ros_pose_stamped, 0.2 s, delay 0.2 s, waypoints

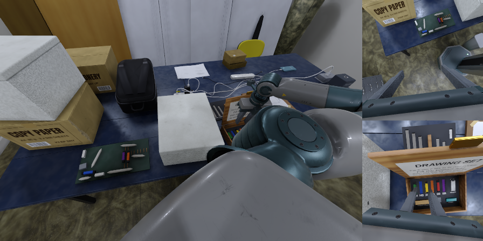R 189 -599 883, 8 -7 -99, -67 -74 0, 37. L 372 414 1114, 21 -21 -95, -71 -70 0, 128. Base. Head -45 52. Camera 104 -53 1450, 44 -44 -78, -70 -71 0
right_pose: {position: {x: 0.1895, y: -0.5989, z: 0.8826}, orientation: {x: 0.932, y: -0.358, z: 0.051, w: 0.017}}
right_gripper: {position: 0.0366}
left_pose: {position: {x: 0.3720, y: 0.4144, z: 1.1138}, orientation: {x: 0.912, y: -0.381, z: 0.141, w: 0.059}}
left_gripper: {position: 0.1280}
base: {forward: 0.0000, left: 0.0000, turn_left: 0.000}
head: {pan: -0.779, tilt: 0.901}

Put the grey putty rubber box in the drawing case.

right_pose: {position: {x: 0.2264, y: -0.5679, z: 0.9453}, orientation: {x: 0.885, y: -0.464, z: 0.025, w: 0.010}}
right_gripper: {position: 0.0423}
left_pose: {position: {x: 0.3729, y: 0.4143, z: 1.1134}, orientation: {x: 0.912, y: -0.381, z: 0.140, w: 0.060}}
base: {forward: -0.0002, left: 0.0001, turn_left: 0.000}
head: {pan: -0.776, tilt: 0.899}
